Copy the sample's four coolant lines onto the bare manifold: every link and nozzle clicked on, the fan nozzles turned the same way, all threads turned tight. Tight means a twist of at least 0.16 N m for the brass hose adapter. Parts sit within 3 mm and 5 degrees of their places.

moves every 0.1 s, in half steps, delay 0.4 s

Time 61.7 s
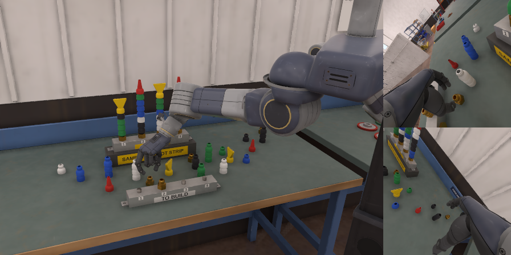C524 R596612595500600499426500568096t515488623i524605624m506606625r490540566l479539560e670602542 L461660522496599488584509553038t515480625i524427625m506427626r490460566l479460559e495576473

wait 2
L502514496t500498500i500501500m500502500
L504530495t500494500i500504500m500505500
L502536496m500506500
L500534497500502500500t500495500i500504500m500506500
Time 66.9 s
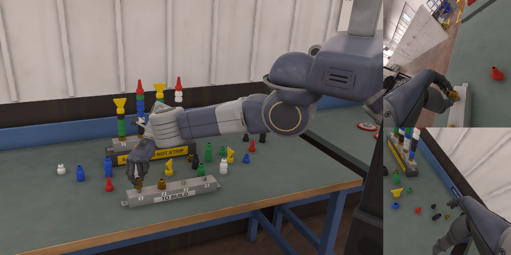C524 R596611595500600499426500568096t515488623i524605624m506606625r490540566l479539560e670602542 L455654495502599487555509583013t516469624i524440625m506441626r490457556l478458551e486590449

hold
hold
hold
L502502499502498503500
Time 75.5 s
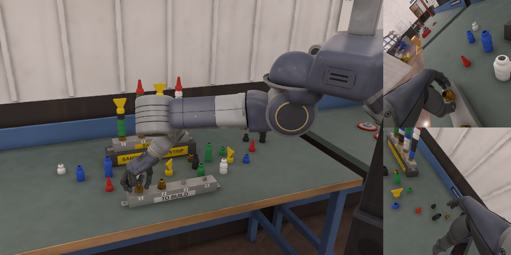C524 R596611595500600499426500568096t515488623i524605624m506606625r490540566l479539560e670602542 L455661495498600499597502526040t515480624i524426625m506426625r490460566l478461559e477572433

Li500504501m500504501
Li500504501m500504501
L500500497502504499500i500505500m500504500
L500498497502524499500i500507500m500506500e497486485
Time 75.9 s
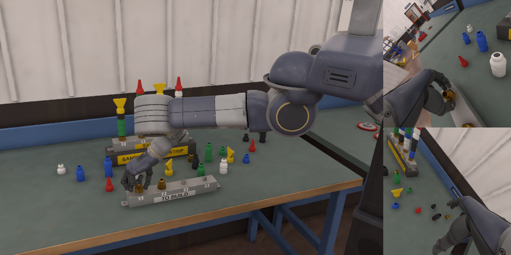C524 R596611595500600499426500568096t515488623i524605624m506606625r490540566l479539560e670602542 L455661495498600499598502518030t515476625i524431625m506431625r490460566l478461559e477571432

L500498497500548500500i500507500m500501500
L502500499500576500500t500498500i500502500m500501500e495468452
L502500499500598500500t501489498i499504498m500503498r500500499l501500499e499474430
L502498496500602500500t501482496i498507497m500508497r500500497l501500497
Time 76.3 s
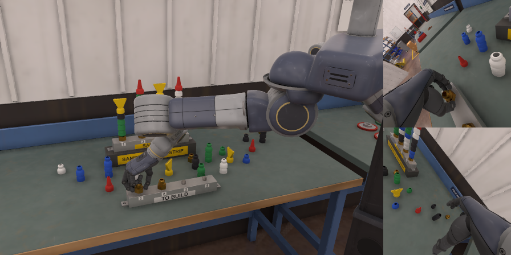C524 R596612595500600499426500568096t515488623i524605624m506606625r490540566l479539560e670602542 L455661495499600500599501514027t515478625i524436626m506435626r490460566l478461559e476570430

L499500496501598502500t501477494i498509496m500510496
L498498497501574502500i498510496r500500497e501452492
L497498495501542502500t500478494i498511496m499511496r500500497l500500498
L495498496500524500500t499479494l500500498
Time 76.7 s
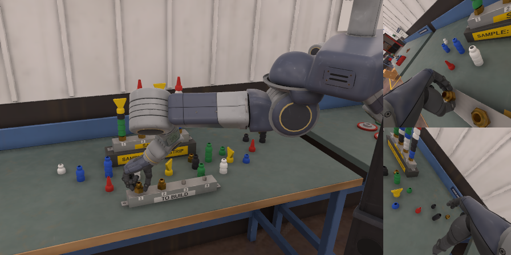C524 R596611595500600499426500568096t515488623i524605624m506606625r490540566l479539560e670602541 L455661496499600500589501455023t516476624i524440626m506437625r490460565l479461559e476563417

L495498496500518500500r500500497l500499498
L495498496500518500500r500500497l500499498
L495498496500518500500
L495498496501520502500t498479493r500499498l500499498
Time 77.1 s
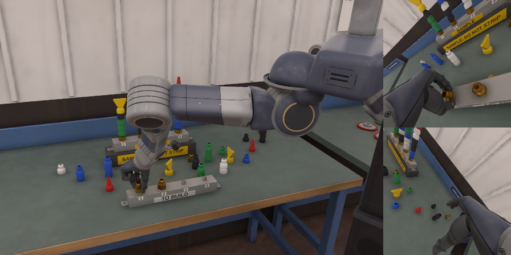C524 R596612595500600499426500568096t515488623i524605624m506606625r490540566l479539560e670602542 L456661496499600501558502419020t517474624i523440625m506438625r490460561l479460556e476556417

L495498496501518502500
L493498497501518502500
L493496500501520502500r499499499l500499498e502492516
L493496497501524502500e500504503
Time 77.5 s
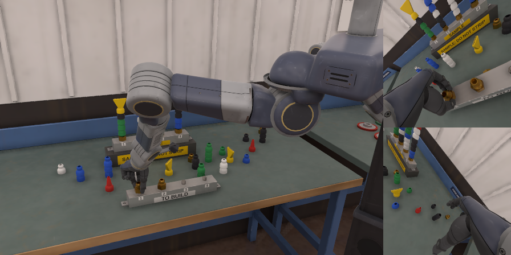C524 R596611595500600499426500568096t515488623i524605624m506606625r490540566l479539560e670602542 L456661496500600502546501411020t517475624i523440625m506438625r491460559l479459553e476551421

L493498497498552501500e498516497
L494496499498588501500t497478494i499510497r500499499e494544492
L494496499498604501500e494572492
Re498502501 L492498499501604502500e496590512
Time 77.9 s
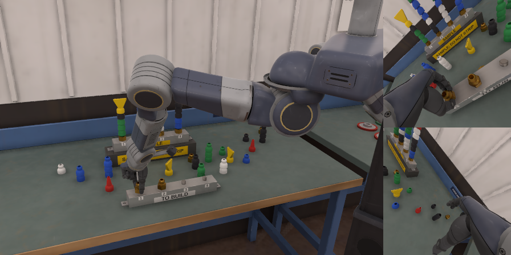C524 R596612595500600499426500568096t515488623i524605624m506606625r490540566l479539560e670602542 L456661496500600503531502405020t517475624i523441625m506439625r490459557l478458551e476550423

L490498497501588502500e500586532
L492498499498564501500e507562537
L493498500498534501500
hold
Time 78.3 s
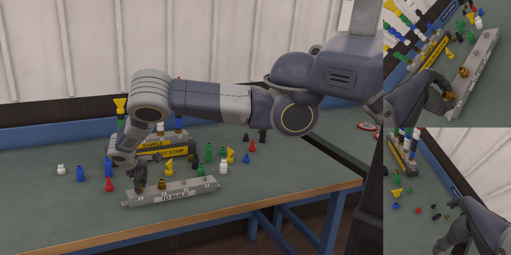C524 R596611594500600500426500568096t515488623i524605624m506606625r490540566l479539560e670602542 L457661496501600502466502406020t516475624i524441625m506439625r490458556l478458551e475563423

hold
Lt497483495i498508497m500509496r500499500
L491498501t499494499i499503499m500504499
L491498501501496502500t500501500i500499500m500499500r500501500
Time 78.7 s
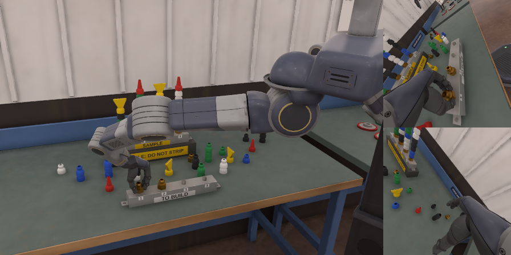C524 R596612595500600499426500568096t515488623i524605624m506606625r490540566l479539560e670602542 L457661495502600501431502427020t516474624i524441626m506438626r490458556l478458550e476571428

L492498503501494502500t500502500i500499500m500499500r500501500
L494500502501490502500t500503500i500498500m500497500
L496500501501482502500t500504500i500497500m500497500
L496498501501458502500t499509500i500487499m500490499r500502502l500501501
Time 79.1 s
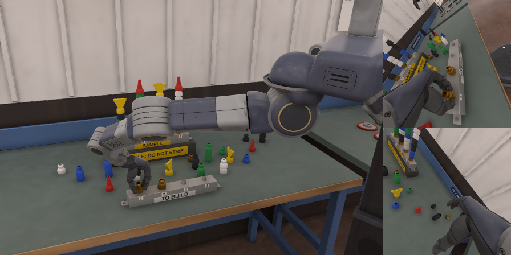C524 R596611595500600499426500568096t515488623i524605624m506606625r490540566l479539560e670602542 L456661495502600501432502427022t516475625i524439626m506436626r490457556l478458550e476571427

L497498500501430502500t499506500i500486498r500501506l501502505
L499498498500410500500t499502500i498488498r500501506l500502504
L502498499502402499500t499498500i499497500m500498500l501502506
L502496499503428500500i499502501r500500502
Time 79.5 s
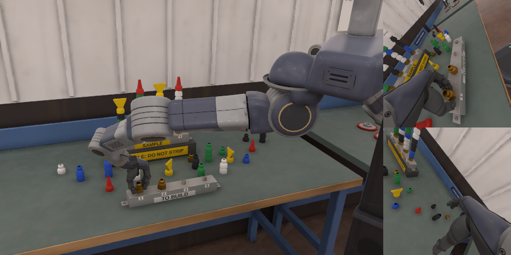C524 R596612595500600499426500568096t515488623i524605624m506606625r490540566l479539560e670602542 L456661495501600501445502416032t516479625i525433626m506432626r490459556l478458551e476569423

L502496499501464502500i500504501r500500502l501501504
L500500500501482502500r500500502l500500502
L500500500500486500500r500500502
L500498500500488500500r500500502l500500501
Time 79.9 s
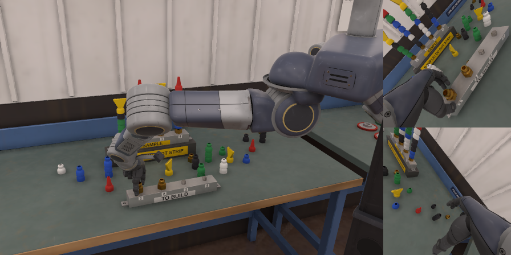C524 R596611594500600500426500568096t515488623i524605624m506606625r490540566l479539560e670602542 L455661495501600502505502400042t515481625i524423625m506425625r490460563l479461557e476559415

L502498499500488500500
L503500498500486500500
L500498500500486500500
L500498500500486500500
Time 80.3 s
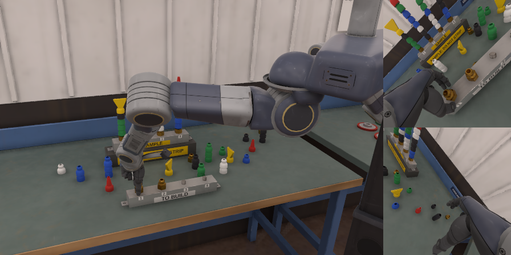C524 R596612595500600499426500568096t515488623i524605624m506606625r490540566l479539560e670602542 L455661495500600502518502402040t515481625i524426625m506426625r490460565l479461559e476555417

L502500499500486500500
L502500499500486500500
L502498499501486502500
L502498499501486502500
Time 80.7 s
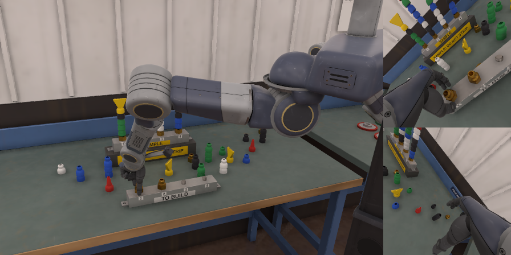C524 R596611595500600499426500568096t515488623i524605624m506606625r490540566l479539560e670602542 L455661495500600502528502404040t515481625i524426625m506426625r490460566l479461560e476552420

L502498499500486500500
L500496500500488500500e501494512
L499498498500480500500
L500500497500442500500e499510508
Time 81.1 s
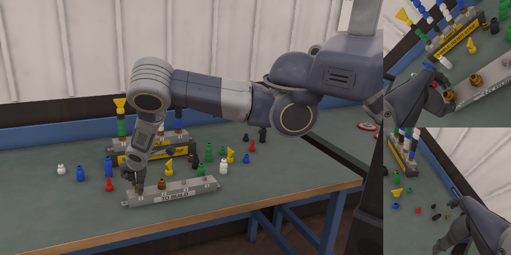C524 R596611595500600499426500568096t515488623i524605624m506606625r490540566l479539560e670602542 L455661496499600502539502408040t515481625i524426625m506426625r490460566l479461560e476549423

L500500497500406500500
L504502495500392497500
L502500499502390499500e496556532
Re498498504 L503500500500388500500e497598520
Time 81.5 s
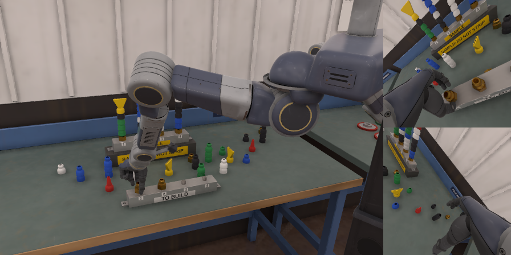C524 R596612595500600499426500568096t515488623i524605624m506606625r490540566l479539560e670602542 L455661496499600502560503420041t515482625i524426625m506426625r490460566l479461560e477549425

L500498497500386500500
L501500494500386500500
L502500496500386500500
L503500498501398502500
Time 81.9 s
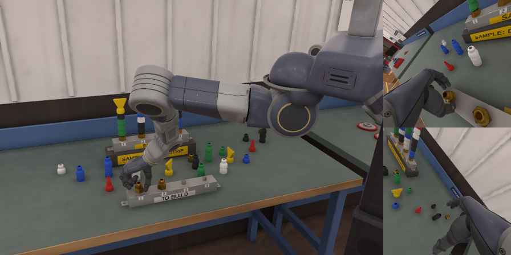C524 R596612595500600499426500568096t515488623i524605624m506606625r490540566l479539560e670602542 L455661496499600500599501490040t515481625i524426625m506426625r490460566l479461560e476562430

L502500499501416502500e523532560
L502498499500450500500
L500498497500482500500
hold
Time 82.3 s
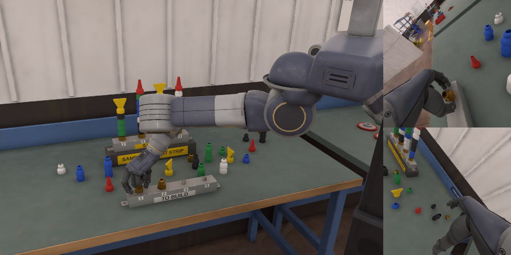C524 R596612595500600499426500568096t515488623i524605624m506606625r490540566l479539560e670602542 L455661495499600499575501566040t515481625i524426625m506426625r490460566l479461560e479576444

hold
hold
hold
L499498498500472500500t500494500i500505500m500505500
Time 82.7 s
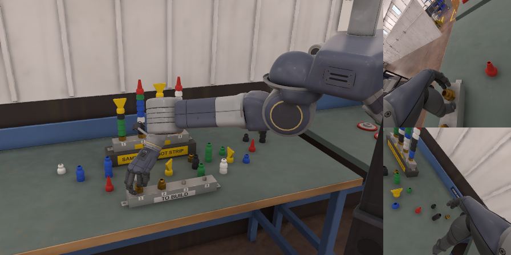C524 R596612595500600499426500568096t515488623i524605624m506606625r490540566l479539560e670602542 L455661495499600499558501582040t515481625i524426625m506426625r490460566l479461560e481578448

L500498497500448500500
L503500498500464500500i500505500m500505500
L502500499500488500500t500495500i500506500m500505500
Lt500495500i500505500m500505500
Lt500495500i500506500m500505500
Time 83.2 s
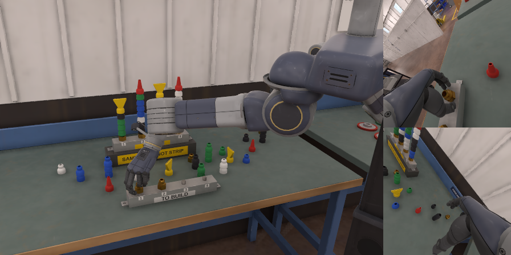C524 R596611595500600499426500568096t515488623i524605624m506606625r490540566l479539560e670602542 L455661495499600499545502589035t515478625i524428626m506428625r490460566l479461560e483580452

Lt500499499i500502499m500501499
L500500497500504500500t501491497i499505498m500504498r500500499l500499499
L502500499500522500500t502482495i499508498m500507497r500500497l501500497
L500498497501544502500t502478493i498511497m500510496e484480474
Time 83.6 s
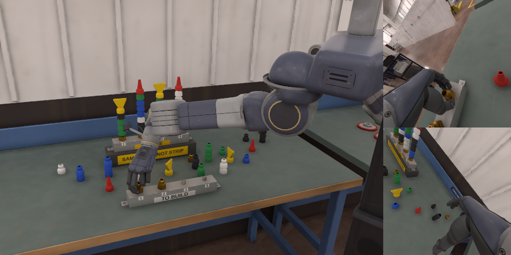C524 R596612595500600499426500568096t515488623i524605624m506606625r490540566l479539560e670602542 L455661495500600498535502594025t515473625i524434626m506433626r490460566l479461560e484580453

L498498497501572502500r500500497l501500497
L498498497500592500500i498510497m499511496r500500497l501500497
L498496497500600500500t500480494e477462436
L497498495500602500500r500500497l500500498
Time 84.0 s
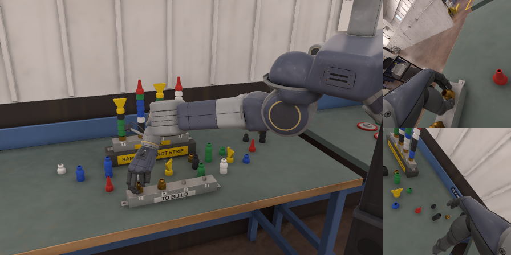C524 R596612595500600499426500568096t515488623i524605624m506606625r490540566l479539560e670602542 L455661495500600498546502589022t516471624i524435625m506434625r490460564l479461558e482578450

L497498495500602503500i499508498r500500497l500500498e484452428
L495498496500604503500
L495498496500604500500t498479493i499507498m501508497r500499498l500499498e496478415
L495498496500602500500
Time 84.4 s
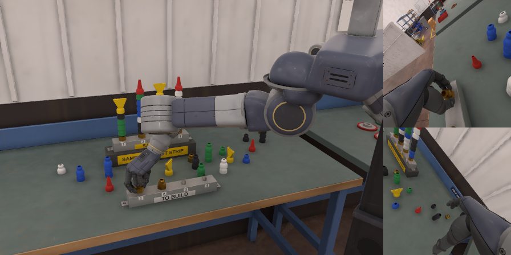C524 R596611595500600499426500568096t515488623i524605624m506606625r490540566l479539560e670602542 L456661496499600500592501538020t517471624i523437625m505435625r491460561l480461555e477571436

L493498497501600502500e502450462
L493498497501596502500t497479493r499499499l500499499
L493498497501570502500
L492498499501542502500
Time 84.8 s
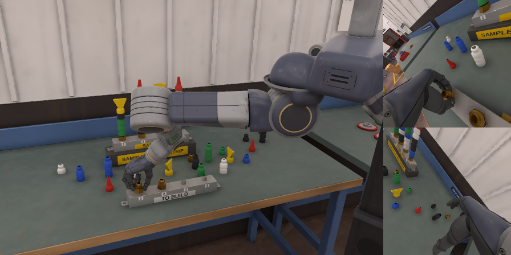C524 R596611595500600499426500568096t515488623i524605624m506606625r490540566l479539560e670602542 L456661496500600500592500462020t517471624i524438625m506435625r491460558l479460552e476564419

L492498499501528502500t497479493r500499499l500499499
L492498499501524502500
L491498501501522502500
L491496501501522502500
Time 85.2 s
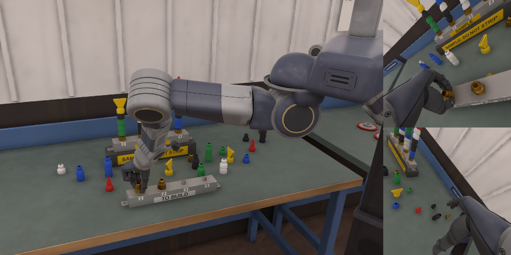C524 R596612595500600499426500568096t515488623i524605624m506606625r490540566l479539560e670602542 L456661495500600501554501416020t517471624i524438625m506435625r490459557l479459551e476552420

L491496501501524502500e500500503
L491498501501524502500t496479493r500499500e498508494
L491498501501540502500e497518495
L491496504501570502500e494540492
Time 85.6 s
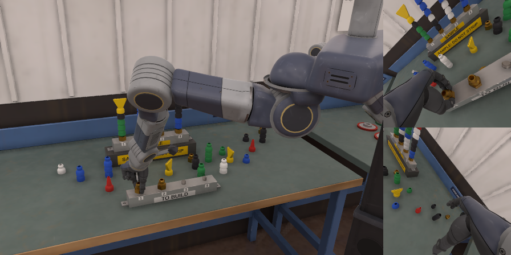C524 R596611595500600499426500568096t515488623i524605624m506606625r490540566l479539560e670602542 L457661495500600502537501407020t517471624i524438625m506435625r490458556l478458551e477549424

L492498506501594502500e495566489
Re498502501 L491498504500602503500e497588502
L492498503501592502500e502584520
Re504494502 L492498503501570502500e503562539
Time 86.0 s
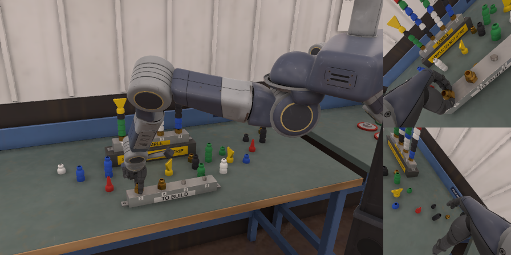C524 R596611594500600500426500568096t515488623i524605624m506606625r490540566l479539560e670602542 L457661495501600502510502400020t516472624i524438625m506435625r490457556l478458551e476553422

L493498505501544502500
L493498505500520500500
Lt495479493
hold
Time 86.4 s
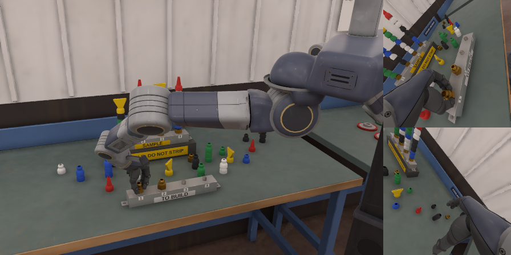C524 R596611594500600500426500568096t515488623i524605624m506606625r490540566l479539560e670602542 L456661495502600501443502418020t516471624i524438625m506435625r490457556l478458551e476569426

hold
Lt497489497i499504499m500505498
L495498506502496503500t500499500i500501500m500501500
Lt501502500i500499500m500499500
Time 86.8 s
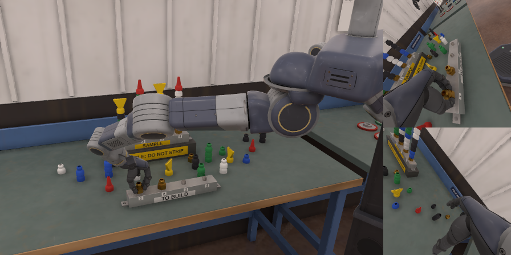C524 R596611595500600499426500568096t515488623i524605624m506606625r490540566l479539560e671601542 L456661494502600500431502428020t516471624i524438625m506434625r490457556l478458551e476570429

L495498506501496502500t500502500i500497500m500498500
L495498506501490502500t500503500i500496500m500496500
L495498503503482500500t499506500i499492500m500493500r500501502l500501501
L497498500502458499500t499508499i499491499r500503503l500501503
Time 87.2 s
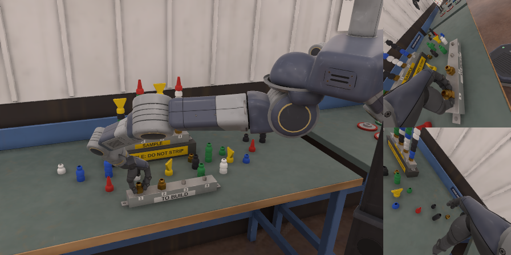C524 R596611594500600500426500568096t515488623i524605624m506606625r490540566l479539560e671601542 L456661494502600501432502427022t516472625i524437625m506434625r490457556l478458551e476570428

L499498498500430500500t499506500i499492500r500502506l501502506
L502498499501408502500t499503500i500497500r500500504
L502498499501400502500t499500500r500500503l500501502
L500496497503428500500r500500502l500500502
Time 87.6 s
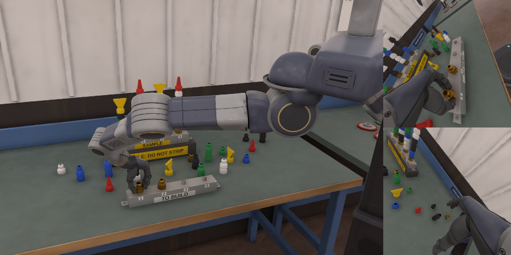C524 R596612595500600499426500568096t515488623i524605624m506606625r490540566l479539560e671602542 L455661496501600502440502420033t516477625i524430625m506428625r490458557l478459551e476568424

L500498500503464500500t500499500
L500500500500480500500r500500502
L500498500500484500500r500500502l500500502
L502498499500484500500
